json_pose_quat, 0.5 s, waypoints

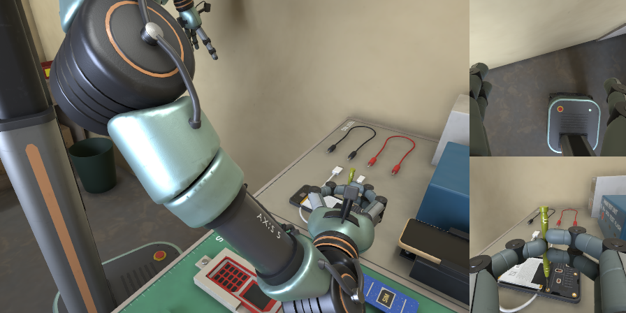R 326 -488 80, 85 53 -1, 53 -85 1, 0, tips 0 -10 130, 12 6 131, -12 6 131. L 439 242 161, 37 0 -93, 0 -100 0, 126, tips 0 75 145, 12 -74 147, -12 -74 147. Base. Camera -75 -741 398, 47 72 -51, 84 -55 0
{"right": {"position": [0.326, -0.488, 0.080], "rotation": [0.190, -0.680, -0.200, -0.679], "gripper": 0.000, "thumb": [0.000, -0.010, 0.130], "index": [0.012, 0.006, 0.131], "middle": [-0.012, 0.006, 0.131]}, "left": {"position": [0.439, 0.242, 0.161], "rotation": [0.002, -0.982, 0.000, -0.189], "gripper": 0.126, "thumb": [0.000, 0.075, 0.145], "index": [0.012, -0.074, 0.147], "middle": [-0.012, -0.074, 0.147]}, "base": [0.000, 0.000, 0.000]}

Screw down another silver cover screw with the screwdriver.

{"right": {"position": [0.326, -0.488, 0.084], "rotation": [0.190, -0.681, -0.200, -0.678], "thumb": [0.000, 0.006, 0.121], "index": [0.012, -0.011, 0.118], "middle": [-0.012, -0.013, 0.113]}, "left": {"position": [0.440, 0.241, 0.161]}}
